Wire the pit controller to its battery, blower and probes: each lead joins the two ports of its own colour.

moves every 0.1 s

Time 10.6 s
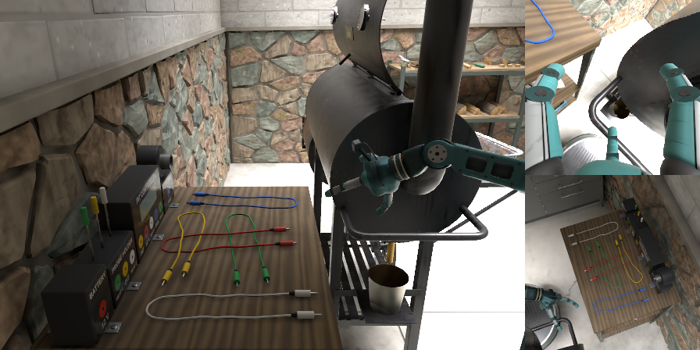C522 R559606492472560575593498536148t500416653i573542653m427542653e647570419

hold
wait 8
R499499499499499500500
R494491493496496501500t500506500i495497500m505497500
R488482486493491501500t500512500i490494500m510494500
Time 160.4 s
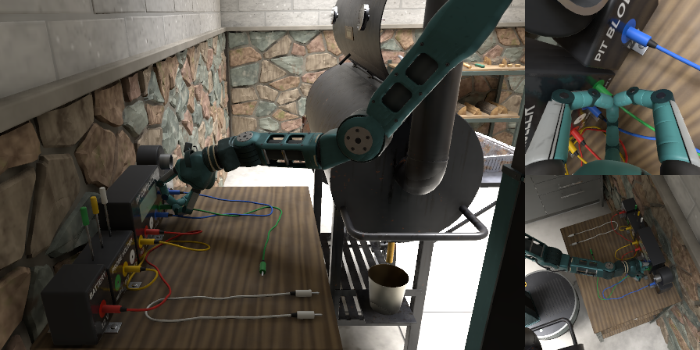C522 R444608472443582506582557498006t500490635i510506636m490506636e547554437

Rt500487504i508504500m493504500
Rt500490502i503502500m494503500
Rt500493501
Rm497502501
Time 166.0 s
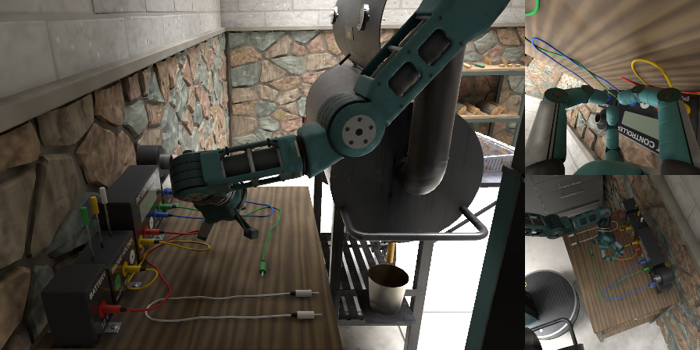C522 R470600444468567567408497460018t500483636i515509636m485509637e533542408

R512496487511472486500
R514497488509472485500
R516497488508472484500
R516497488507471484500
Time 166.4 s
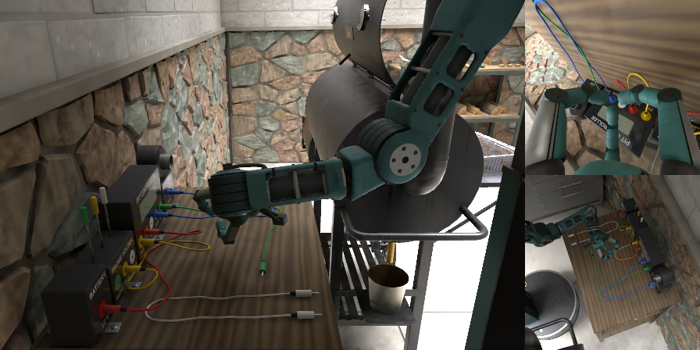C522 R475599439457567560434521428018t500483636i515509636m485509637e550552406

R517498488505471485500
R517499489503471485500
R518499490501470484500
R518499491499470484500
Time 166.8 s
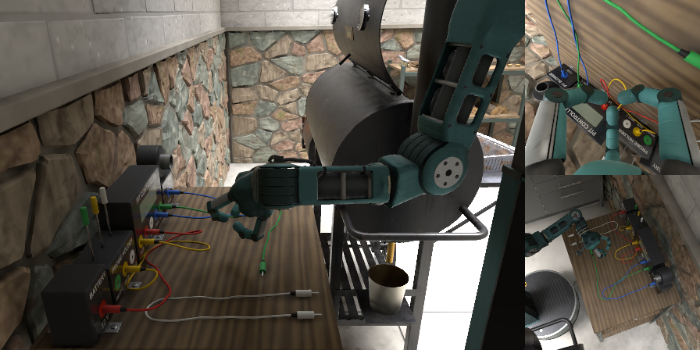C522 R482598434451576542476534409018t500483636i515509636m485509637e568559409

R518500491498471484500
R517500492496471484500
R517501493494471484500
R516502494493471485500
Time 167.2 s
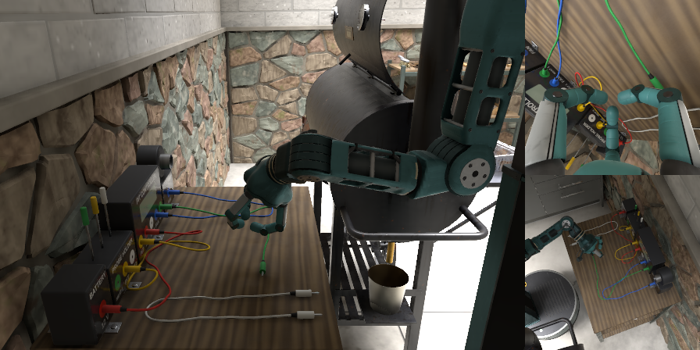C522 R489599430457589517522528407018t500483636i515509636m485509637e582561413

R515503494491471486500
R512502495491473487500
R507500497494483492500
R502500499498493497500
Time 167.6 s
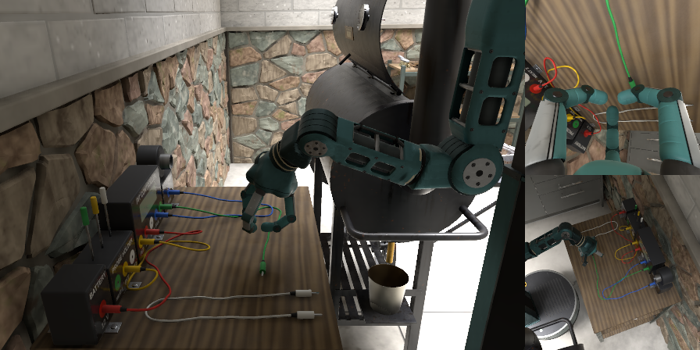C522 R494599427468595496553514416018t500483636i515509636m485509637e586562414

hold
hold
R504502499495489494500
R507503498489478489500
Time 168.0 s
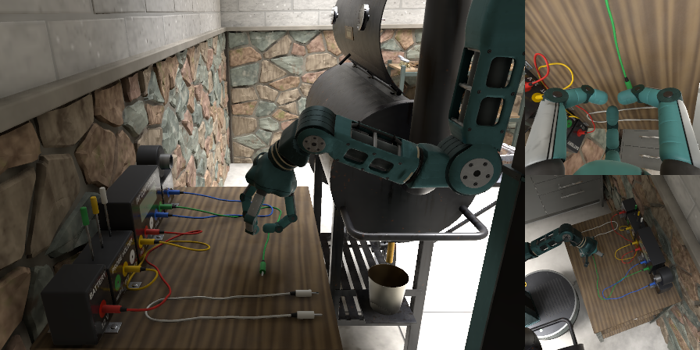C522 R495600427475596489562507422018t500483636i515509636m485509637e585562414

R506502499486473488500
R504503499486473489500
R502502500488477491500
R500501500490483494500
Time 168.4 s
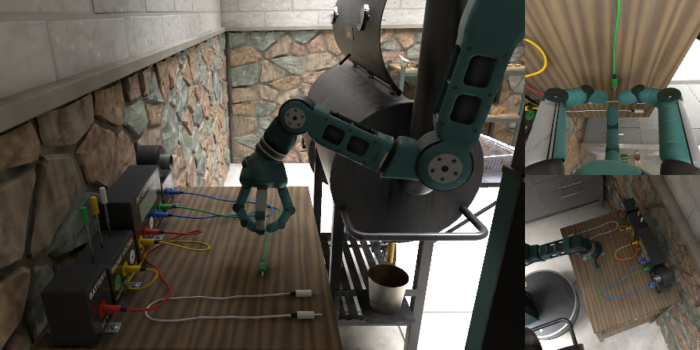C522 R497601426497594466584484448018t500483636i515509636m485509637e576561417

R500500499494491497500
hold
hold
hold
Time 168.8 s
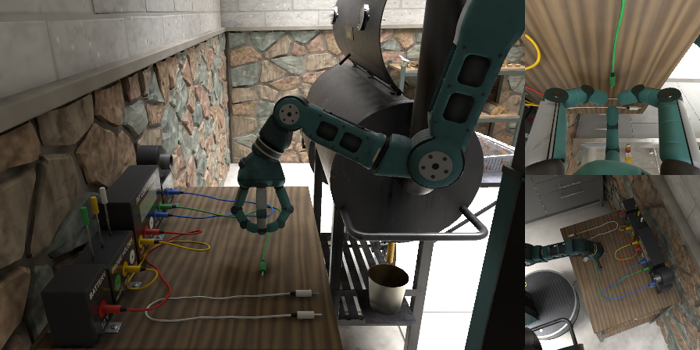C522 R497601426500593462586481453018t500483636i515509636m485509637e573560419

R500510498494501500500
R500520497488501500500
R501528496484502500500
R501528495485502501500
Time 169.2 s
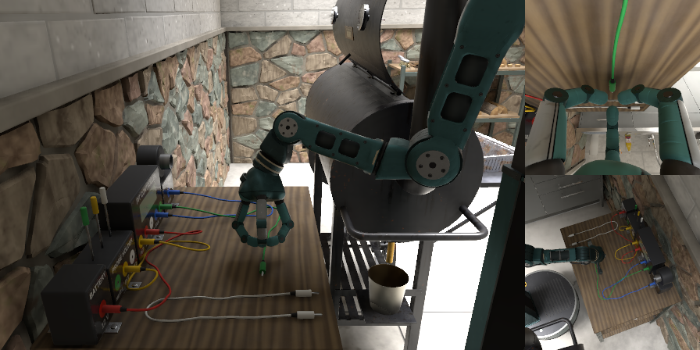C522 R498609424499585447585473456018t500483636i515509636m485509637e574560420

R501524495490501501500
R500518496495501500500
R500512498
R500508499500500500500
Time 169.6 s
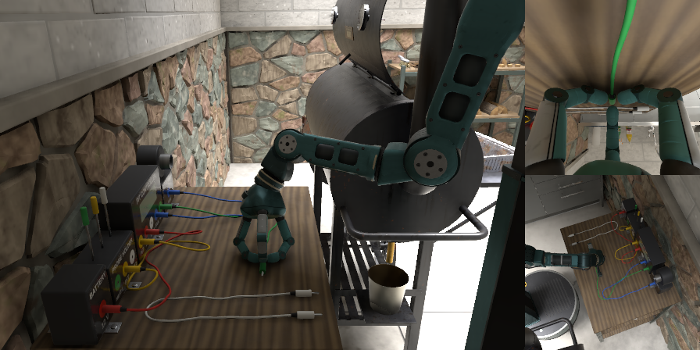C522 R498616422498581441585470457018t500483636i515509636m485509637e573560421

R500504500
Ri500500501
Ri500500501
hold
Rt500502500i498499501m503498500
Rt500505500i496498500m505497499
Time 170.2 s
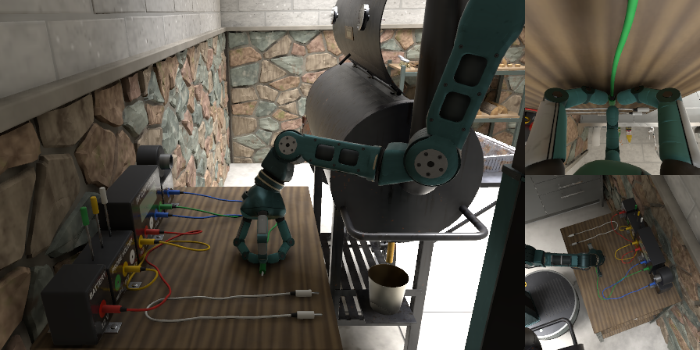C522 R498616422498581442585471457016t500484636i514508636m485508637e573560421

hold
Rt500504500i496498500m505497500
Rt500504500i496498500m504498500
Rt500504500m504498500
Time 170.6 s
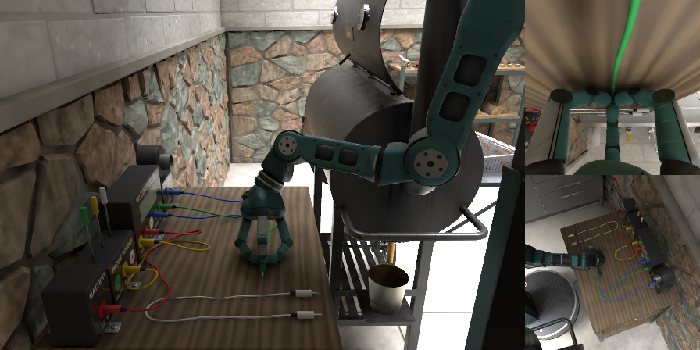C522 R498616422498581441585470457006t500489637i511506637m490506637e573560421

Rt500503498i496498497m504498497
Rt500503496i495497495m504497496
Rm505497496
Rt500504496i494497495m503498498
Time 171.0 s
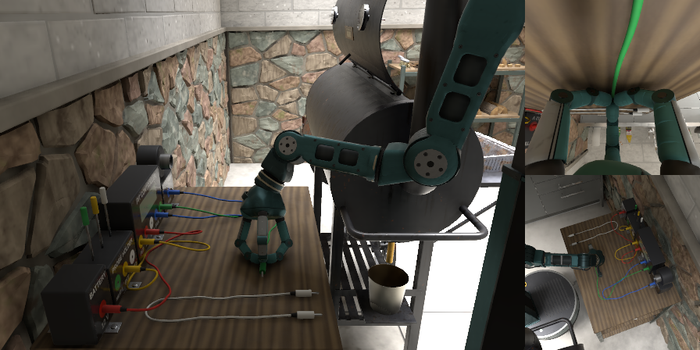C522 R498616422498581441585471457003t500490636i510506636m494504633e573560421

Rt500505497i494496496m504498498
hold
Rt500506497i492496495m505497498
hold
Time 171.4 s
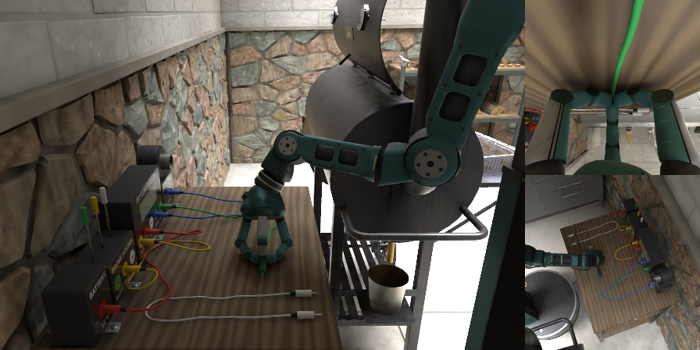C522 R498616422498581441585471457002t500490636i510506636m495503633e573560421

Rt500507495i491495493m506497496
Rt500508494i490494492m507496495
hold
Rt500509493i488493491m508496494
hold
Rt500510493i487493490m509495493
hold
Rt500511492i486492488m510494492
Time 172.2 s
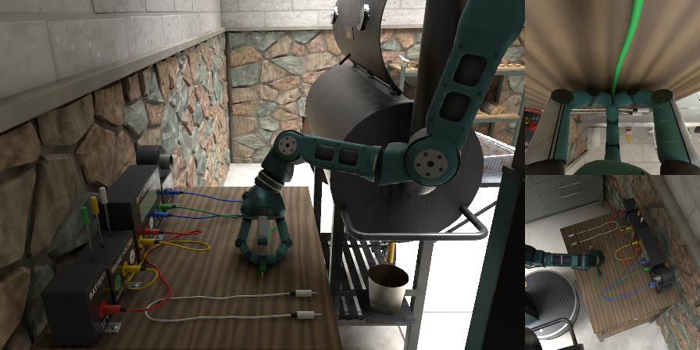C522 R498616422498581441585471457001t500490637i509505636m495503634e573560421

hold
Rt500512491i485491487m511493491
Rt500513490i484491486m512493490
hold
Rt500514490i483490485m513492489
Rt500514489i482490484m514492488
Rt500515488m514492487
R500499499500501500500t500516488i481489483m515491487
R499491499499506501500i480489482m515491486
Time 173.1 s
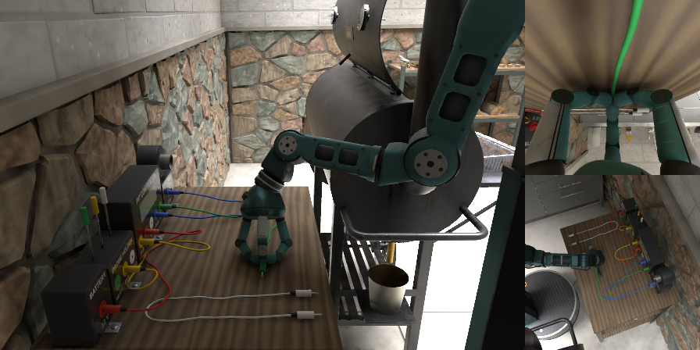C522 R498616422498581442585470456001t500490637i509505637m495503634e573560421

R496481497499512501500t500517487i480488481m516491485
R490473494498521501500t500517486i479488480m517490484
R482472489498528501500t500518485i478487479m517490483
R473477485498531501500i478487478m518490482
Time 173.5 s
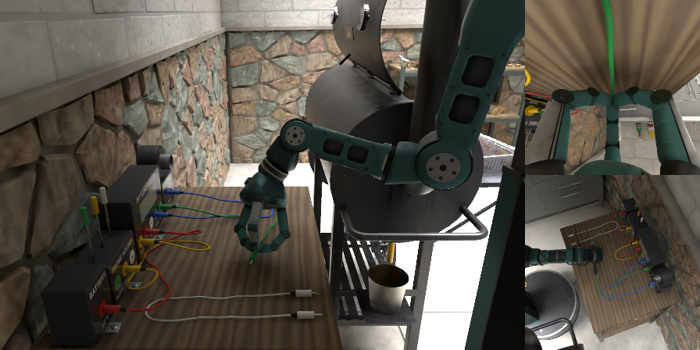C522 R493607420481580443571470436001t500490637i509505637m496503634e578561418

R467484482498532500500t500519484i477487477m519489481
R462490480499532500500i477487476
R459494478499532500500t500520483i476486475m520489480
R458498476499532500500m520488479
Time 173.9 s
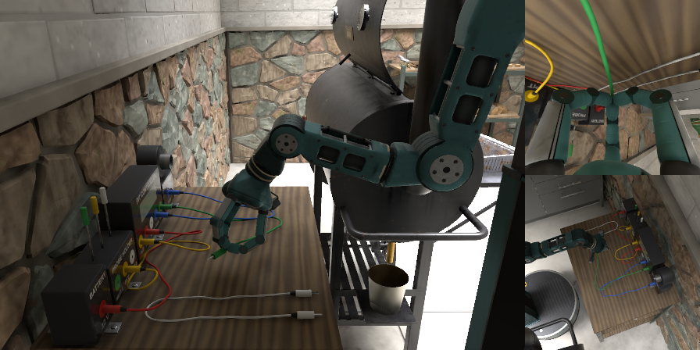C522 R478602412458579456535469412000t500490637i509505637m496503634e573560416

R457501476500532500500t500521482i475486474m520488478
R458504476500532500500t500521481i475485472m521488477
R459507477500533500500t500522481i474485472
R460510478500533500500t500522480i474485471m522487476
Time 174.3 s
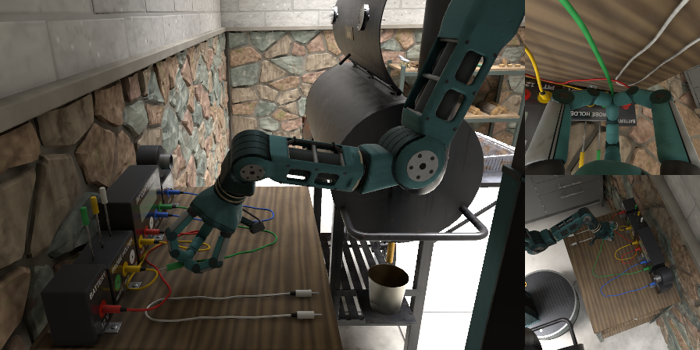C522 R460604403443579479492469405000t500490638i509505637m496503634e557556409

R463511481500530501500i473485470m522487475
R472510488500523501500t500523479m523487474
R483508495500516500500i473484469
R493504499500508500500t500524478i472484468m524486473
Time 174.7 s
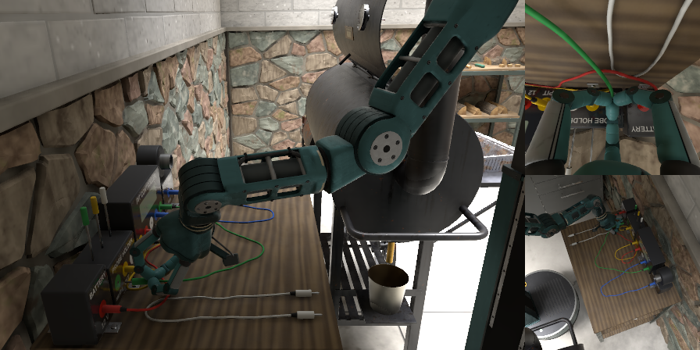C522 R447608398438578500461469413000t500490638i509505637m496502635e539545400

R498501500t500522480i474485471m522487476
Rt500520483i477486476m519489480
hold
hold
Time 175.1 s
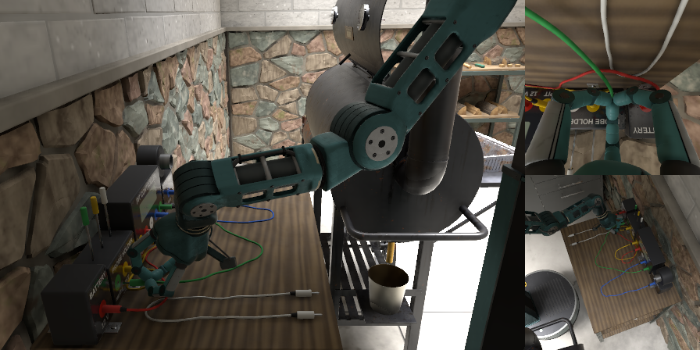C522 R447608398438578501459469414000t500490638i509505638m496502635e538544400

hold
hold
hold
hold
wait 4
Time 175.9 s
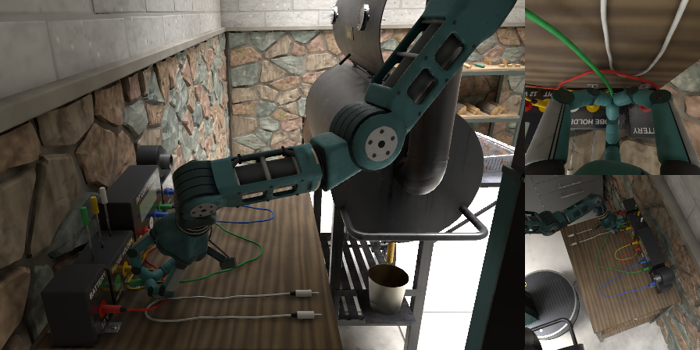C522 R447608398438578501460469414000t500490638i509505638m496503635e538544400

hold
hold
hold
hold
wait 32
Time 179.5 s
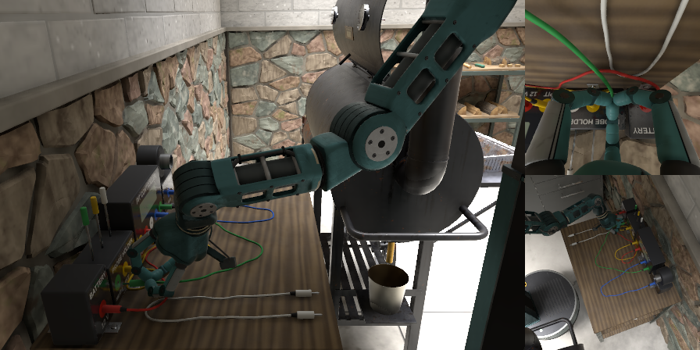C522 R447608398438578501460469414000t500490638i509505638m496503635e538544400

hold
hold
hold
hold
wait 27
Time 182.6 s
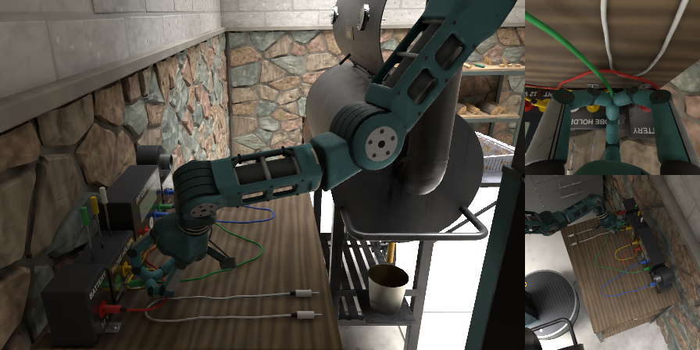C522 R447608398438578501460469414000t500490638i509505638m496503635e538544400

hold
hold
hold
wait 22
R500500500501501502500
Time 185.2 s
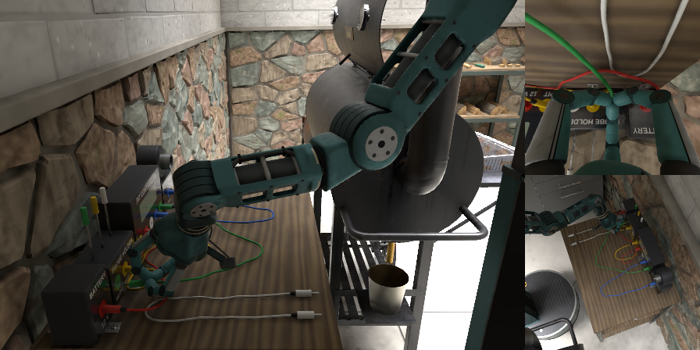C522 R447608398438578501460469414000t500490638i509505638m496503635e538544400

R499501500501501505500
R499501500501501506500
R499501500501501506500
R497500500
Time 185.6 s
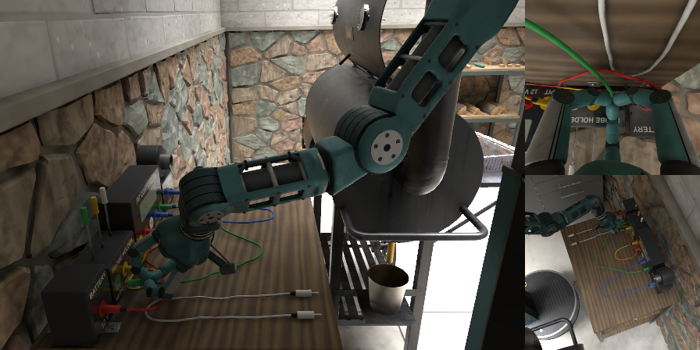C522 R446608398432574503460467414000t500490638i509505638m496503635e540546400

R495500500
R493500500
R493500500
R492499500t500522481i474485472m522487476
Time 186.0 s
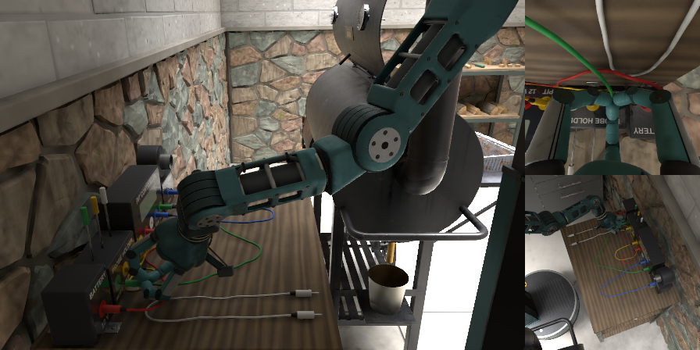C522 R445609398432573504460468414000t500490638i509505638m496503635e538544399

R490498501t500524478i472484468m524486472
R487498501500500501500t500525475i470483463m526485468
R485498500
R483497500i470483464
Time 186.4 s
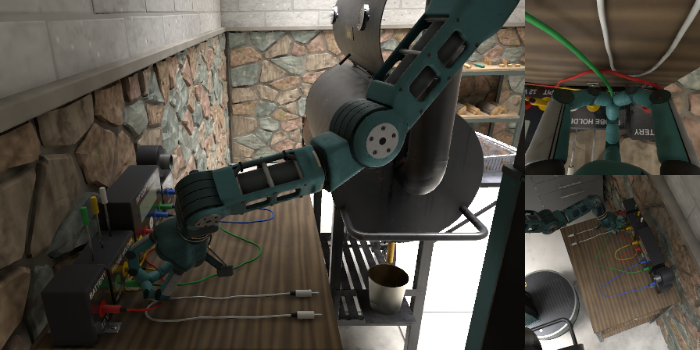C522 R445609398433574504460468414000t500490638i509505638m496502635e536543399

R481496500
R478495500m525485469
R497502500500500500500
hold
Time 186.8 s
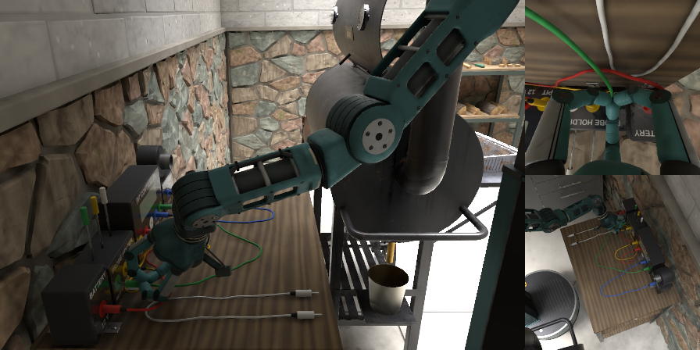C522 R444609398433574504460468414000t500490638i509505638m497502634e536542398

R498505501i470483463
hold
Rm524486470
hold
